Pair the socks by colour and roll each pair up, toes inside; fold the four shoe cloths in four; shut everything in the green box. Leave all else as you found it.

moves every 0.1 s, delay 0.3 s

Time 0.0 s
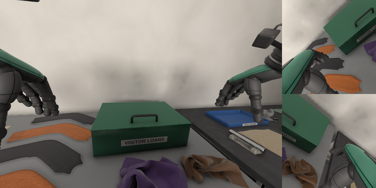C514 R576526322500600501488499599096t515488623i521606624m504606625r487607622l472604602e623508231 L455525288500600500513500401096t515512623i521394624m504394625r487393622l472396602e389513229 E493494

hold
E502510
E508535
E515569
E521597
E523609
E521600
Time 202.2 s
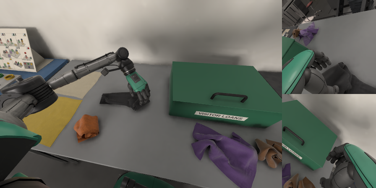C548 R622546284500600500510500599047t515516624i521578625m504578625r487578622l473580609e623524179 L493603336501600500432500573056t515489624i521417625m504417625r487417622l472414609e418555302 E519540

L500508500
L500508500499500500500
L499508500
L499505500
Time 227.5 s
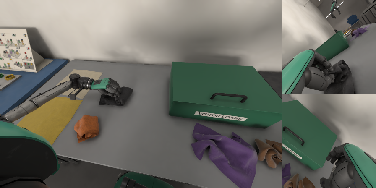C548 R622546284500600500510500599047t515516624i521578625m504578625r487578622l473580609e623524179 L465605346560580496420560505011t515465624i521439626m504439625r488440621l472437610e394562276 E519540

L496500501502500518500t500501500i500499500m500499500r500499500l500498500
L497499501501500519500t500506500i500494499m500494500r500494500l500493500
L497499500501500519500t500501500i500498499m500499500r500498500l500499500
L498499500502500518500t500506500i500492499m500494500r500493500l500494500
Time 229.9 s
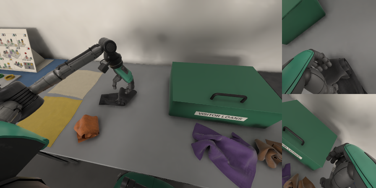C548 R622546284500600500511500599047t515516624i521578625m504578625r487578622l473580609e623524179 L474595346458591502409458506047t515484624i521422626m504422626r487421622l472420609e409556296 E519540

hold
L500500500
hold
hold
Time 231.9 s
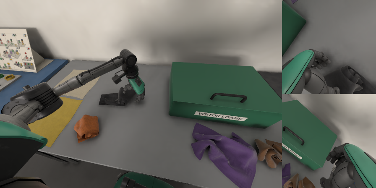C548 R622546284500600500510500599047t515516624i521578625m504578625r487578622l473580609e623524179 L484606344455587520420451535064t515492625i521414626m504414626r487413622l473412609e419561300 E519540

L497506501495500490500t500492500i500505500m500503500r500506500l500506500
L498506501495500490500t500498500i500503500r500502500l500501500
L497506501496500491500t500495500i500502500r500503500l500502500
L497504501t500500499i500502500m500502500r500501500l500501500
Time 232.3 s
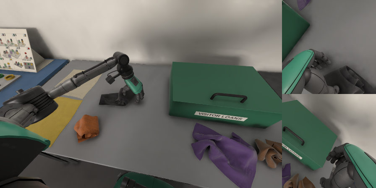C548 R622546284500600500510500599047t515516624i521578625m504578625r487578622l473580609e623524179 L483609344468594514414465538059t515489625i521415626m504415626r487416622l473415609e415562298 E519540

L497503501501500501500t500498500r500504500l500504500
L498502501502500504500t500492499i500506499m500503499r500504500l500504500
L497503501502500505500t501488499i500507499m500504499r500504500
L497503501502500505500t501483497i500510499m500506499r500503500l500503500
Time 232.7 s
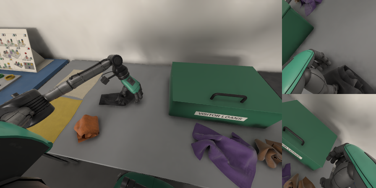C548 R622546284500600500510500599047t515516624i521578625m504578625r487578622l473580609e623524179 L483611344480598509411478540051t515485624i521419626m504418626r487421622l473419609e413563296 E519540

L497502501502500505500m500505500r500504500l500503500e501496503
L498501501502500505500t501486497i500508499m500506499r500505500l500505500
L498501500502500504500t501488497i500508499m500506499r500505500l500505500
L498501500501500504500t501490498i500507499m500506500r500505500l500505500
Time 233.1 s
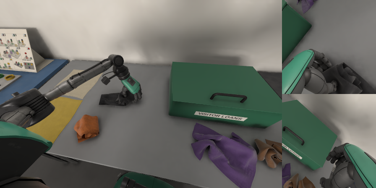C548 R622546284500600500511500599047t515516624i521578625m504578625r487578622l473580609e623524179 L482611345475596512412472539035t516475623i521426625m504423625r487425622l473423609e413563296 E519540

L498500501501500504500t501492498i500506499m500505500r500505500l500504500
L498500501502500504500t501493498i500505499m500504500r500505500l500504500
L498501501502500504500t500494498i500505499m500504499r500504500l500504500
L497501501502500504500t500494499i500505500m500504500r500504500l500504500
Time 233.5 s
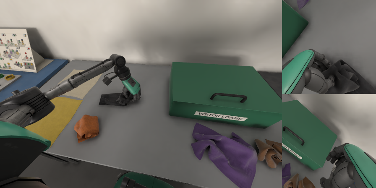C548 R622546284500600500510500599047t515516624i521578625m504578625r487578622l473580609e623524179 L481611345469594514414466538015t516463621i521435624m505431624r487431622l472429609e414562297 E519540

L497501501502500504500l500503500
L498500501501500502500t501493498i500506499m500503500r500503500l500503500
L499500501499500499500t501492497i500507498m500504499r500503500l500503500
L498500501499500497500t501491497r500503500l500503500
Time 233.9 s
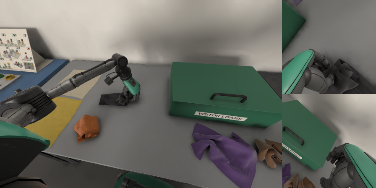C548 R622546284500600500510500599047t515516624i521578625m504578625r487578622l473580609e623524179 L480611346463592516416460537008t516459620i521438624m505435624r487436622l472434609e415561298 E519540

L498500500499500497500i499507498
L498499500499500498500m500503500r500502500
L499500501499500498500t501490497i499508498l500501500
hold
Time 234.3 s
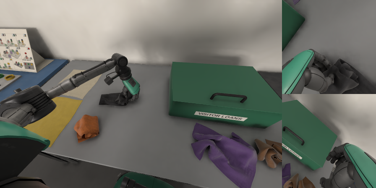C548 R622546284500600500510500599047t515516624i521578625m504578625r487578622l473580609e623524179 L479611346463592516416460537006t516459621i521439624m505438624r487439622l472438609e414561298 E519540

Li500509498m500503499r500502499l500502500
Lt501489496i500510497m500504499
Lr500502500l500502500
Lm500504499r500502500
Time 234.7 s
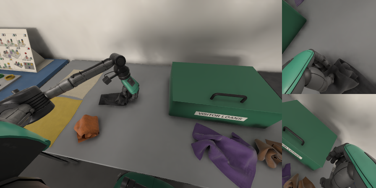C548 R622546284500600500510500599047t515516624i521578625m504578625r487578622l473580609e623524179 L479611346466593515415463537005t516459622i521439625m504439624r487441622l472440609e414561297 E519540

Lt501488496
hold
Li500510497
Lm500504498r500502500l500501500
Lt501487495i499511497
Lm500505498
hold
hold
Li500511496l501501500
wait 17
L497495500499498495500
L496490501498496489500
L494488501497495487500
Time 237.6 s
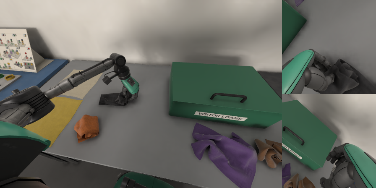C548 R622546284500600500510500599047t515516624i521578625m504578625r487578622l473580609e623524179 L479611346466593515415463538004t517459622i521439625m504440625r487444622l473443609e414561297 E519540

L493488500497496487500
L492488501498496487500
L491489500497495487500
L490490500497495488500
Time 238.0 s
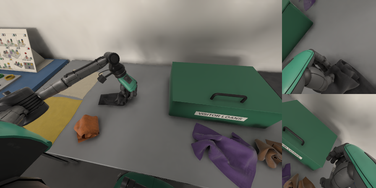C548 R622546284500600500510500599047t515516624i521578625m504578625r487578622l473580609e623524179 L478608346477597512410474534004t516459622i521439625m504440625r487444622l473443609e409560294 E519540

L489492500497495488500
L488493500497496487500
L488493499497496487500
L487494499498495488500t501487495
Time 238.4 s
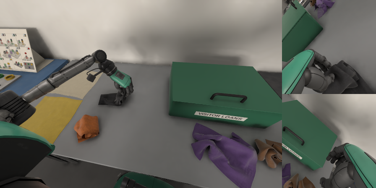C548 R622546284500600500510500599047t515516624i521578625m504578625r487578622l473580609e623524179 L474602346497600507404495528004t516459622i521439625m504440625r487444622l473443609e401558288 E519540

L486496499498495488500
L486497499497495487500
L486498499497496487500
L485499499497496488500
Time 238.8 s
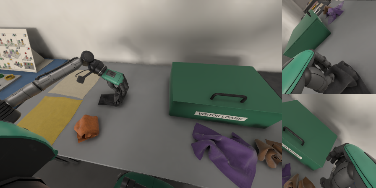C548 R622546284500600500510500599047t515516624i521578625m504578625r487578622l473580609e623524179 L470600346515599504403514521004t516459622i521439626m504440625r487444622l473443609e395555282 E519540

L485500499497495488500e490492489
L486502499498495488500
L486503499498496488500i499512496
L486504499497496487500
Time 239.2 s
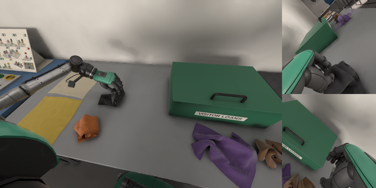C548 R622546284500600500510500599047t515516624i521578625m504578625r487578622l473580609e623524179 L465598345534594501407533514004t516458622i521439626m504440625r487444622l473443609e390553277 E519540

L487505499497495487500
L488507499497495488500r500501499e500515489
L488508499498496488500m500505498e504524488
L489509498498496488500e507527488
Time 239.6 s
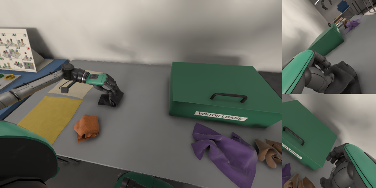C548 R622546284500600500510500599047t515516624i521578625m504578625r487578622l473580609e623524179 L459599345551586501414551507004t516458622i520438626m504440625r487444622l473443609e388553273 E519540

L491508499497496488500e509526490
L495506499e506517494
L499503499499499498500e502506498
hold
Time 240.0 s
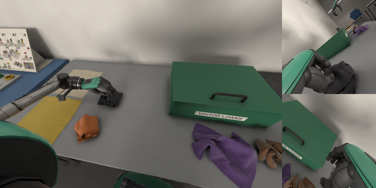C548 R622546284500600500510500599047t515516624i521578625m504578625r487578622l473580609e623524179 L455602345564577502423564500004t516458622i520438626m504440625r487444621l473443609e390561269 E519540

L500499500
hold
hold
hold
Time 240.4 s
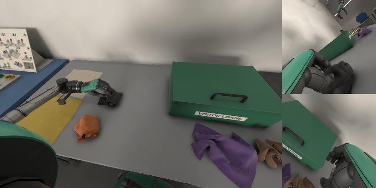C548 R622546284500600500510500599047t515516624i521578625m504578625r487578622l473580609e623524179 L454603344569573502427569497004t516458622i520438626m504440625r487444621l473443609e391565267 E519540

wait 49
L497500500
L494500500500500502500e500501499
L492500500500500503500e500502498
L493500499500500503500e499500498
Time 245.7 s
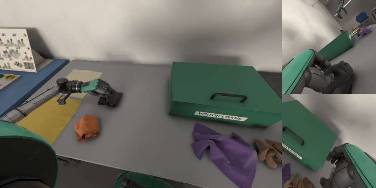C548 R622546284500600500510500599047t515516624i521578625m504578625r487578622l473580609e623524179 L454603344568573502427569497004t516458622i520438626m504440625r487444621l473443609e391565267 E519540

L494500499500500507500t501493497i500509497m501504498r500499500l500498500e496494499
L496500500500500511500t500503501i500504499m501500500r500496500l499495500e493486501
L497500500500500515500t499512502i501498499m500496500r500491500l500493500
L497500500499500517500t499510502i500499500m500498500r500494500l500494500
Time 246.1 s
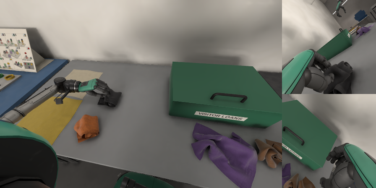C548 R622546284500600500510500599047t515516624i521578625m504578625r487578622l473580609e623524179 L450603344565576502424565497004t516458622i520438626m504440625r487444621l473443609e391565267 E519540

L497500500499500518500t499513501i500493500m500494500r500493500l500492500
L497499500500500518500t500505500i500497500m500498500r500498500l500496500
L497499500500500518500t500506500i500494500m500494500r500494500l500493500
L498499500499500518500t500501500i500498500m500498500r500497500l500497500
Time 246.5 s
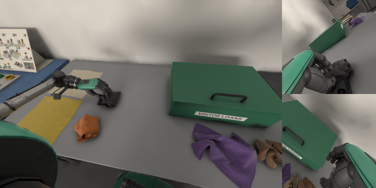C548 R622546284500600500510500599047t515516624i521578625m504578625r487578622l473580609e623524179 L449604344546589501411546497016t515468624i521437625m504437625r487437621l473436609e388557267 E519540

L499499500499500519500t500505500i500495500m500494500r500494500l500494500
L499499500500501519500t500502500i500498500m500498500r500497500l500498500
L499498500500501518500t500506500i500494500m500494500r500494500l500494500
L499498500500500518500t500503500i500498500m500498500r501498500l500498500
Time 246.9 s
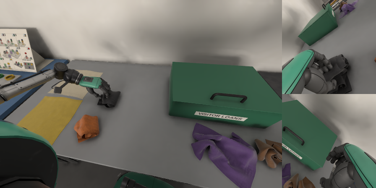C548 R622546284500600500511500599047t515516624i521578625m504578625r487578622l473580609e623524179 L447605344520598500402520496027t515474624i521432625m504432625r487431621l472429609e385548270 E519540

L500499500500500518500t500506500i500494500m500494500r501495500l500494500
L500497500499500516500r500496500
L501488501500500510500m500497500
L502480501r500499500
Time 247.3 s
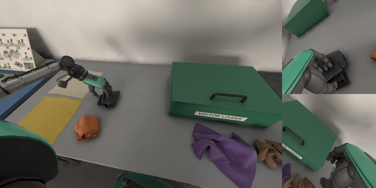C548 R622546284500600500510500599047t515516624i521578625m504578625r487578622l473580609e623524179 L445605344489599500401489497038t514480624i521426625m504426625r488426622l472424609e387547274 E519540

L502475500
L502474500i500501500
L502474500
L502477500
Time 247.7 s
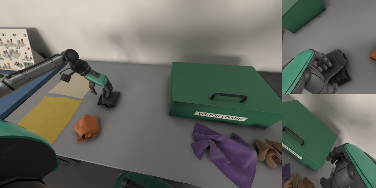C548 R622546284500600500510500599047t515516624i521578625m504578625r487578622l473580609e623524179 L445599344480598500402480497045t514483624i521423625m504423625r488423621l472421609e388547276 E519540

L501485500
hold
hold
hold
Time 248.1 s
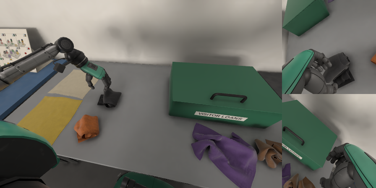C548 R622546284500600500510500599047t515516624i521578625m504578625r487578622l473580609e623524179 L446589344480598500402480497044t514483624i521424625m504423625r488423621l472420609e388545277 E519540

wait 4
R495502503502500500500 L502496500499499497500
R489504506503501500500t500501500i500499500m500499500 L503491500498498494500
R485505508504501499500 L504489500497497492500
R483506510505501499500r500499500l500499500 L504489500497497491500
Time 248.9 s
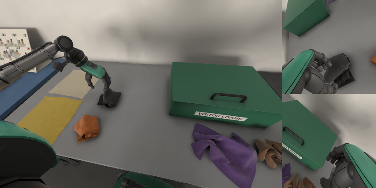C548 R622546284500600500510500599047t515516624i521578625m504578625r487578622l473580609e623524179 L446588344480598500402480497044t514483624i521424625m504423625r488423621l472420609e388545277 E519540

R481507511505501499500i500499500 L505488501497497490500
R480508512505501499500t500501500i500499500m500499500r500498500 L506487501497497490500
R479508513506501499500t501505499i500498499l500499500 L507487501497497489500
R477509514507501500500t500502500i500498500m500499500 L508487500496496488500i500499500r500499500e498496498
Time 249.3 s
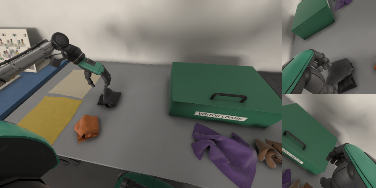C548 R615549288502600507512493599045t515517624i521577625m504577625r487578622l473579609e624524179 L448583344493600495400493493044t514483624i521424625m504423625r488423621l472420609e388544276 E519540

R476509514507501499500t500504500i500498500l500499500 L509486500496496488500
R475509514507501499500t501508499i500496500m500498500r500499500l500498500 L509485501496496487500
R475509514507501499500t500501500i500499500m500499500 L510486501496496487500
R476510514507501499500t500498500m500498500r500498500 L511487501496495486500t501501500m500499500
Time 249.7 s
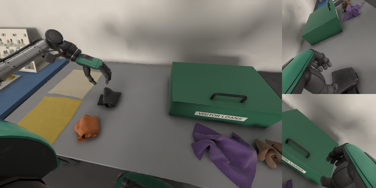C548 R606552294503599516514484598041t515520624i521575625m504576625r487576622l472578609e625525183 L452578344510599490401509488045t514483624i521423625m504423625r488423621l472420609e387543275 E519540

R477510514507501499500l500499500 L512486502496495486500
R477509514506501499500i500500501l500499500 L513486502496495485500i500499500l500499500
R478508513506501499500t500503500i500499500m500501500 L515487502495496485500
R479508512506501499500t500501500m500499500r500499500l500499500 L516488502495496485500t500501500r500499500
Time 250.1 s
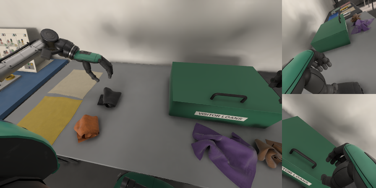C548 R597556300505597524515475596036t515523624i521573625m504574625r487575622l472577609e626528187 L457572344528595486405525482045t515483624i521423625m504423625r488422621l472420609e387544275 E519540

R481508511506501500500t500504499i500497499 L516488502496495484500
R483507510505501500500t500499500i500499500l500499500 L516489502495495484500m500499500
R485506509504501499500t500502500i500499500m500501500e501508518 L517490502495495484500e505517499
R488506508503501499500t500498501i500501501m500499501 L518490503495495484500
